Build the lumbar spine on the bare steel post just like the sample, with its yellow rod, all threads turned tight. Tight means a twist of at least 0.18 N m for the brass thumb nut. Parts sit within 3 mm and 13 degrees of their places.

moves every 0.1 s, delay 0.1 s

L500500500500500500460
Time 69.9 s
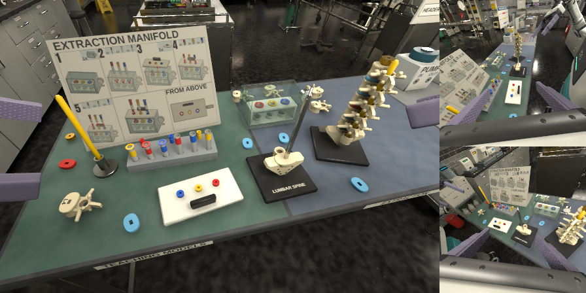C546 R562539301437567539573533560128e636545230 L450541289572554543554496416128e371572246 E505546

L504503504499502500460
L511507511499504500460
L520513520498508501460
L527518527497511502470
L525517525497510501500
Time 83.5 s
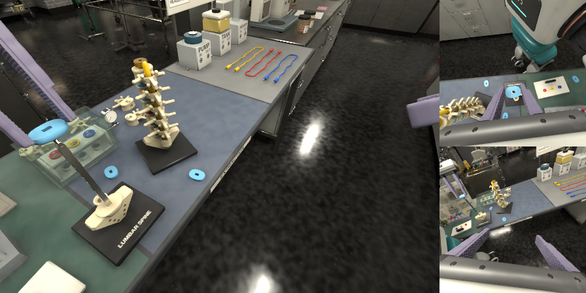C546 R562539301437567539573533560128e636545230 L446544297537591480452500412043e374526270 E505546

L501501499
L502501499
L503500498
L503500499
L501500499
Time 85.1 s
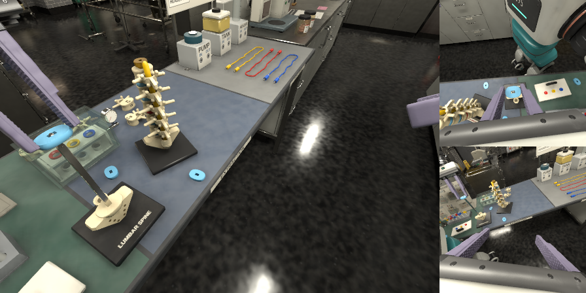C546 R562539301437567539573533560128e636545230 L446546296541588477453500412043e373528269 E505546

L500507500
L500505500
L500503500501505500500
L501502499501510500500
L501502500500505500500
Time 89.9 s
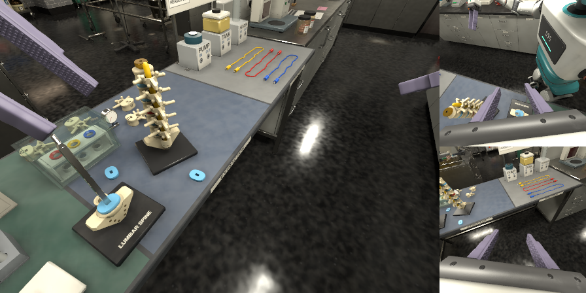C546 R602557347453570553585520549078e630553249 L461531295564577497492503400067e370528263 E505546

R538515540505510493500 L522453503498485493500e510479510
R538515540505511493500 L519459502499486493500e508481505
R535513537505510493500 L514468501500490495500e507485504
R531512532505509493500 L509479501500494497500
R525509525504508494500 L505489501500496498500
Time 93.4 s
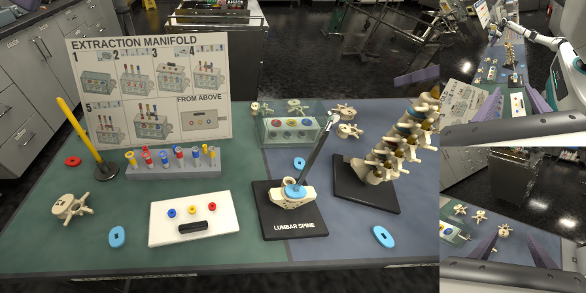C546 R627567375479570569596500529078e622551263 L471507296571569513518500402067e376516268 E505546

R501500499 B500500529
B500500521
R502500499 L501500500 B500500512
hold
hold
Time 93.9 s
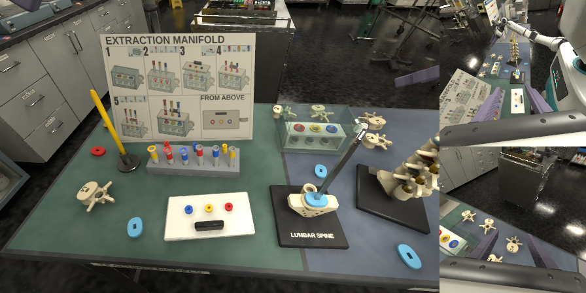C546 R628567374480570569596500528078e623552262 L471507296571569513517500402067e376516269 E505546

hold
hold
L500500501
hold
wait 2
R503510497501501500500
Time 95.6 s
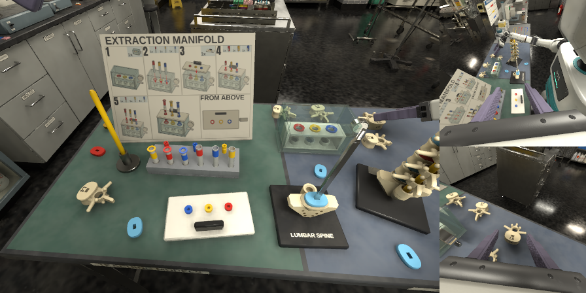C546 R631596375480569569596500528078e622563258 L471507296571569513517500402067e376516269 E505546

hold
hold
R500506502
R499514505
R498520508499500501500
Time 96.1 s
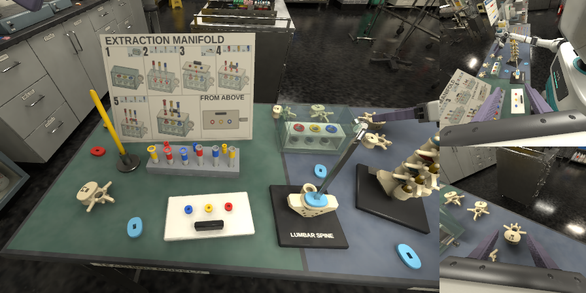C546 R631598376480569569596500528078e621563258 L471507296571569513517500402067e376516269 E505546

R498522509
R498518508
R499513505
R499507503
R500503501
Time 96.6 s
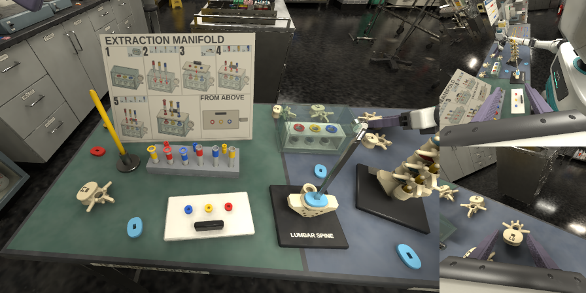C546 R630608380480570569596501528078e617566263 L471507296571569513517500402067e376516269 E505546

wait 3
R500500500500500500460
R500500500500500500460
R500500500500500500460
hold
R500500500500500500460
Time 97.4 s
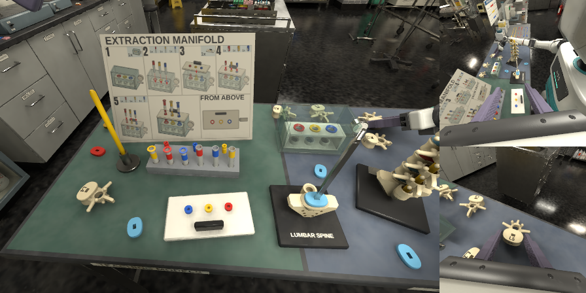C546 R630608380480570569596501528052e617566263 L471507296571569513517500402067e376516269 E505546

R500500500500500500490
R500494500500500500490
R500483499500500500490
R501469494502501500500
R502457488503502502500
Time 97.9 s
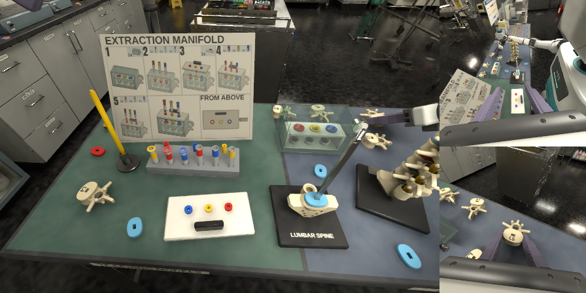C546 R630603379480570569596500527051e618565263 L471507296571569513517500402067e376516269 E505546

R502451482505503503500
R502451478506504503500
R502453475506504503500e518494467
R503453473507504504500
R502454473507504504500
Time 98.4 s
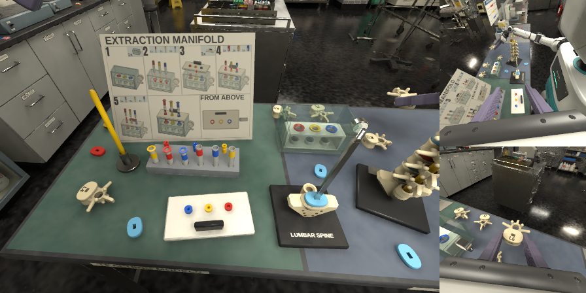C546 R631577368483561577598502520051e628560248 L471507296571569512517500402067e376515269 E505546

R501454472507504504500
R498455472507503503500
R496455471508501503500
R494460473507500503500
R490467477506498502500
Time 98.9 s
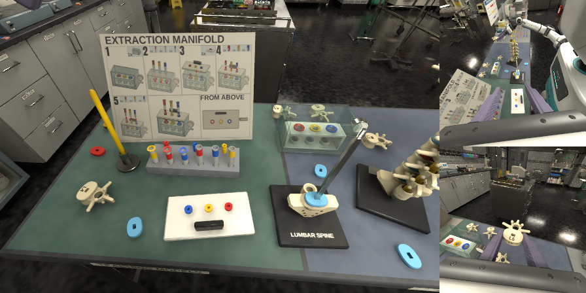C546 R630552352484549586599506515051e636549227 L471507296571569512517500402067e376515269 E505546

R487472481505496502500e499436464
R484474481504495502500e494453472
R479474479505492503500
R469479479504488503500
R461484482503484502500
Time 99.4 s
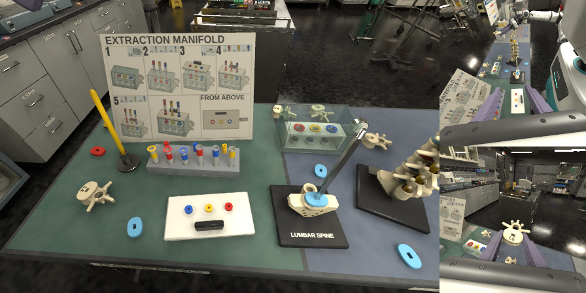C546 R621538341474539588596508525051e635524209 L471507296571569512517500402067e376516269 E505546

R456492486502481502500
R454498491500481501500
R453501495499481500500
R451503497498482499500
R450503499497483497500
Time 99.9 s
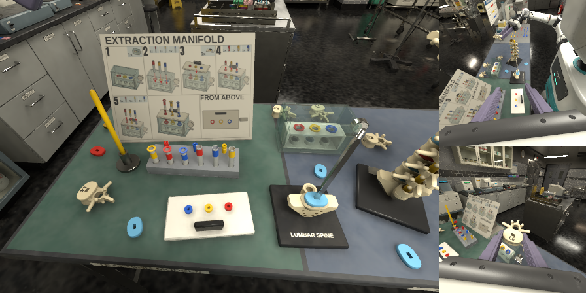C546 R596535335445538574582509556051e636531212 L471507296571569513517500402067e376515269 E505546

R448501501496485495500e496541557
R448497504495488494500
R448494507494492492500
R449492508494495491500
R451488510494498489500
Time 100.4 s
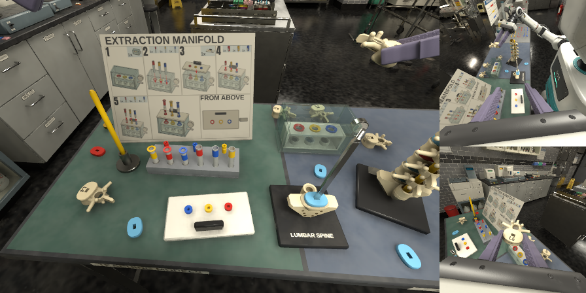C546 R568534337435552556568507573051e633548242 L471507296571569513518500402067e376515269 E505546

R456486510494500489500
R462486509495502490500
R470489508497502492500
R481492505498502495500
R489495503498501497500
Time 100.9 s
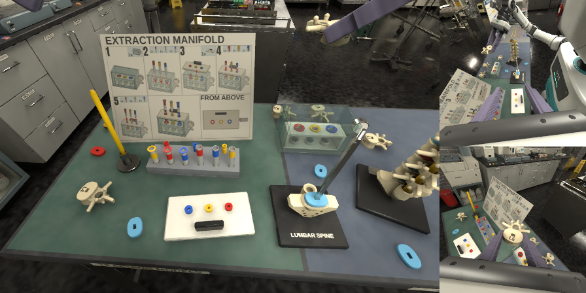C546 R547528342447568550570501572051e619537269 L471507296571569513518500402067e376515269 E505546

hold
hold
hold
B497500501
B487500507
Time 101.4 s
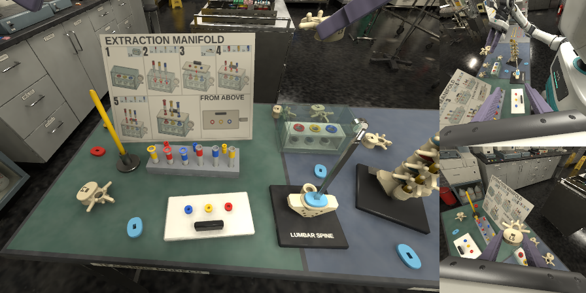C546 R545527342449570550571501571051e616535272 L471507296571569513517500402067e376516269 E505546

B472500515
B458499522
R498497496 B449499527
B446499529
B450499527
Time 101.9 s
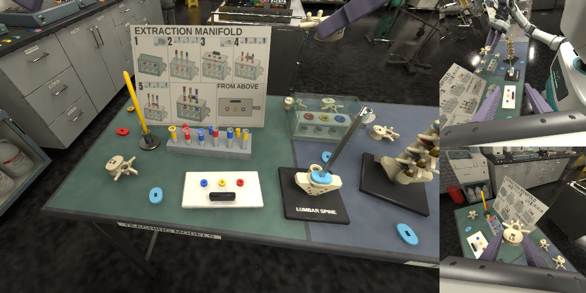C546 R545527342449570550570501571051e617535274 L471507296571569512517500402067e377516273 E505546

B459499522
B473499514
B489499505
R502502503 B498500492
B499500475
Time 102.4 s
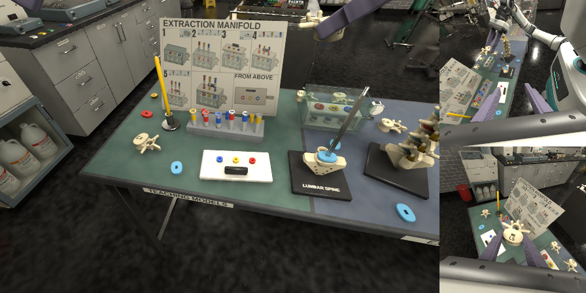C546 R545527342449570550571501571051e616535273 L471507296571569513518500402067e376516269 E505546

L501500500 B495500458
B491500446
R502499498 B489501438
L500500500 B489501434
B489501436
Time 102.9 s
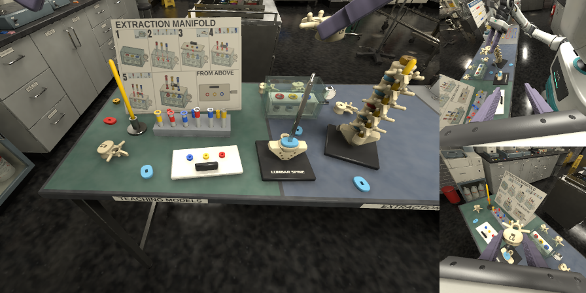C546 R546527342449570550570501571051e615535276 L472507296571569512517500402067e375515266 E505546

B490500443
B492500454
B495500468
R498500501 B498500485
L498500500
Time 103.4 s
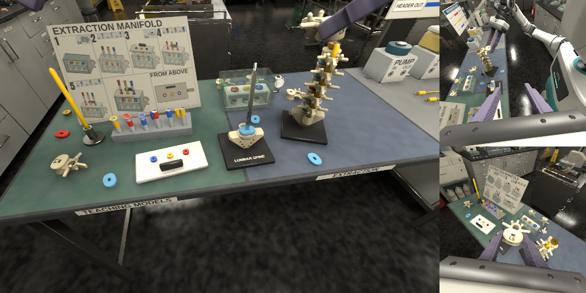C546 R545527342448570550570501571051e616535273 L472507296571569512517500402067e376515268 E505546

R498500501
hold
hold
R501500500
hold
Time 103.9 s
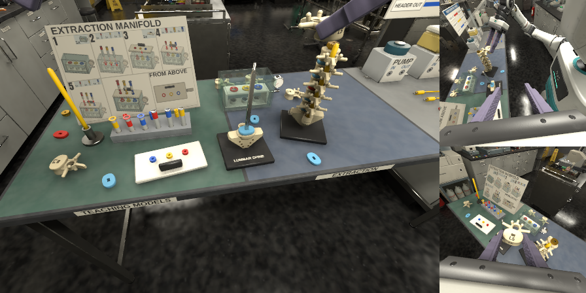C546 R545527342449570550570501571051e616535272 L471507296571569513517500402067e376516269 E505546

hold
R491502504500504500500
R480505508501508500500
R467508512501511499500
R459510514500513499500
R456510515500514500500
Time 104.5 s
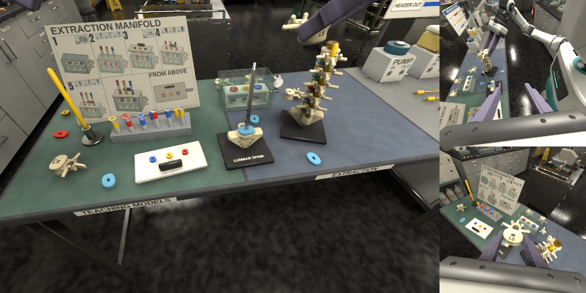C546 R537529345455570555577500563051e612534276 L471507296571569513517500402067e376516269 E505546

R457510514500514501500
R468510510500512501500
R481510507501510501500
R492513504501507501500
R498515501
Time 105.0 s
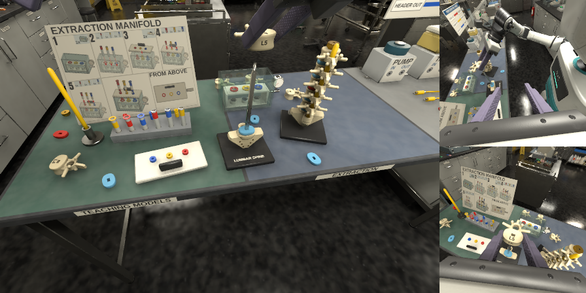C546 R518535352469570564590500543051e597530286 L471507296571569513517500402067e376515269 E505546

R500511500
R501505500
hold
hold
hold
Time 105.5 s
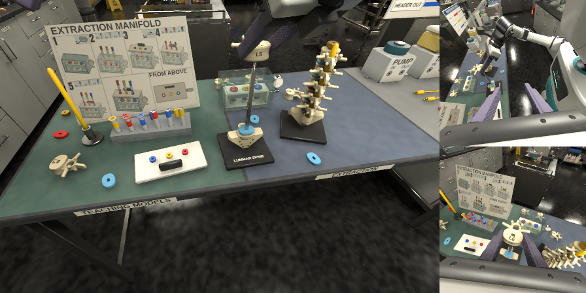C546 R517540352471570565591501540051e597532287 L471507296571569513517500402067e376516269 E505546

R501502500
R501504500
R501505500
R500504500
R500503501
hold
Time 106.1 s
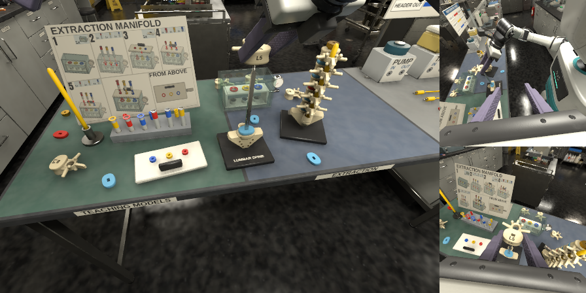C546 R518542352471570565592501540051e598533286 L471507296571569513517500402067e376516269 E505546

R500501499
R500500496
R500500498
R500501502
R499502503
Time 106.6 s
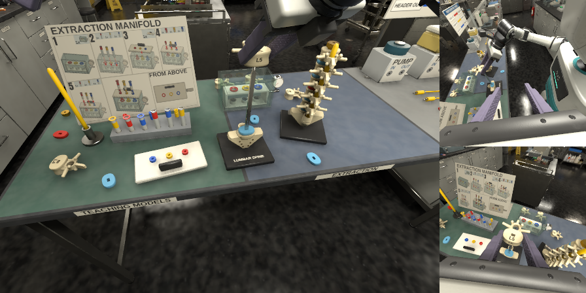C546 R518542352471570565591501540051e598534286 L471507296571569513517500402067e376516269 E505546

R499503502
hold
hold
hold
R500503500499501499500
R500506501498500499500
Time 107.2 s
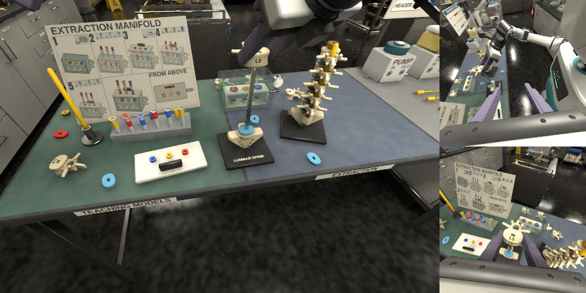C546 R518543353471570565591501540051e598534286 L471507296571569513517500402067e376516269 E505546

R500508501498498500500
R500509500
R500508500500499500500
R500506500
R500503499500502500500
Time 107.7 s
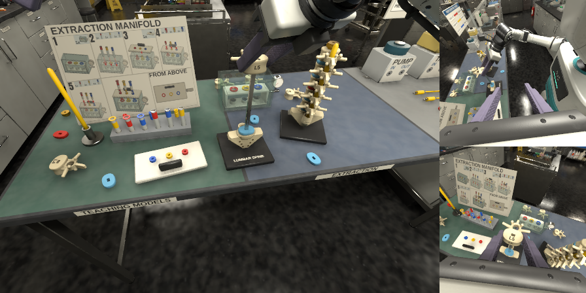C546 R518547353470571563591501542051e598536286 L471507296571569513517500402067e376516269 E505546

R500501499500505500500
R500501499500502500500
R500502500500499500500
R500502500500498500500
hold
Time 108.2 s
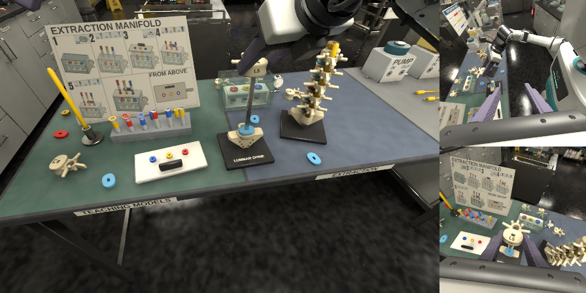C546 R518549353472571564592501539051e598536286 L471507296571569513517500402067e376516269 E505546

hold
R500512500501500501500
R500527500502500501500
R500540500502500500500
R500546500
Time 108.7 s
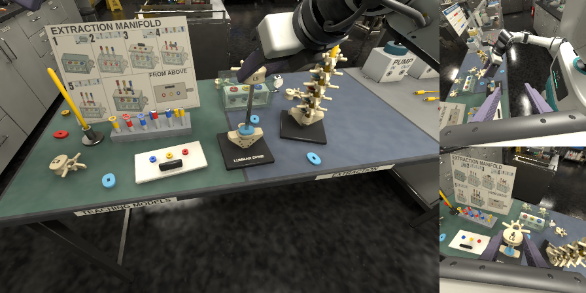C546 R518553353471571565592501540051e600541285 L471507296571569513517500402067e376516269 E505546

R500545499
R500543499
R500541500
R500538500
R500527499
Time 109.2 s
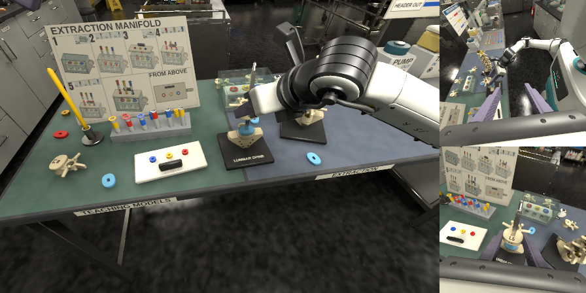C546 R518577353471570565592500540051e603554281 L471507296571569513517500402067e376516269 E505546

R500516500
R500508500
R500503500
hold
hold
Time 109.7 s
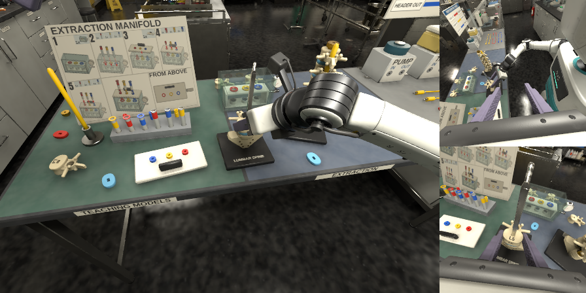C546 R518588353471570565592500540051e604558279 L471507296571569513517500402067e376516269 E505546

R500500500
hold
R500500500500500500524 L500500500500500500503
hold
hold
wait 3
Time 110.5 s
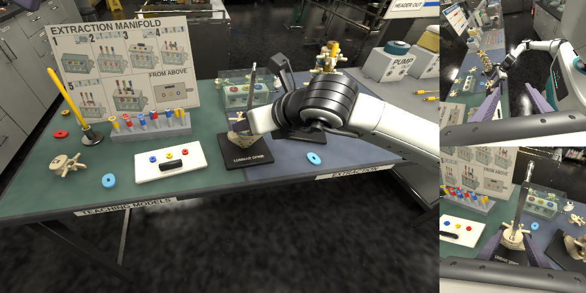C546 R518588353471570565592500540058e604558279 L471507296571569513517500402070e376516269 E505546

R500499499 L499502501
R503492492 L494510504500498502500
R508483485 L488521507499496505500
R517475477 L482534511499494508500
R525472471499500500500e526482483 L477544516498492509500
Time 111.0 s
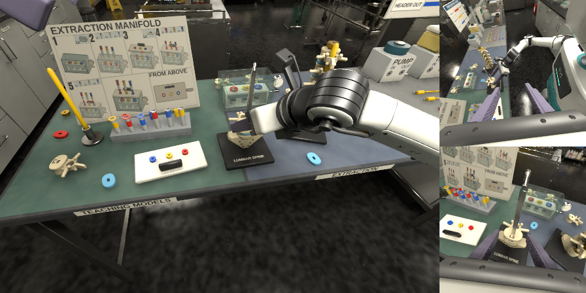C546 R519584349471570565592500540075e606557278 L469512298568572514520500402070e375517267 E505546

R535476472e532481474 L474548517498492509500
R543482477498499499500 L473548516498492509500
R548489482497499499500 L473547516497493508500
R551492486497499499500 L474546516497494507500
R552495488496499499500 L473546515498494506500
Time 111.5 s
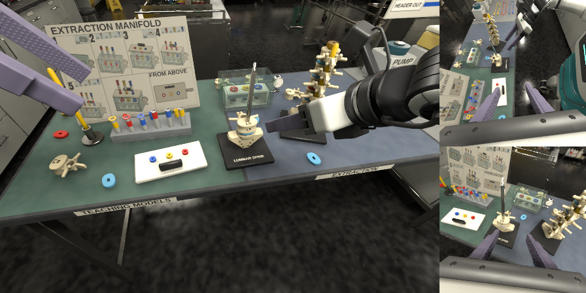C546 R539572336471571564591501541075e623549263 L455537307554582520534500406070e368526260 E505546

R553496488495500498500 L473546514498494505500
R553495487495500497500 L472546513498494505500
R551495487496501497500 L471546513498494505500
R546496487497501497500 L472545512498494504500
R538497489498501498500 L473545512498494504500
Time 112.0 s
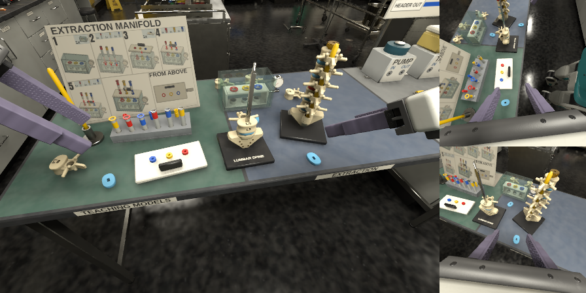C546 R568569329473577558591501541075e635543238 L440563314544587521544500410070e364534249 E505546

R526498492498501499500 L473547512498494505500
R516499495499501499500 L476547511498494504500
R508500498 L483545510499495503500
L490541508500497502500
L496531505
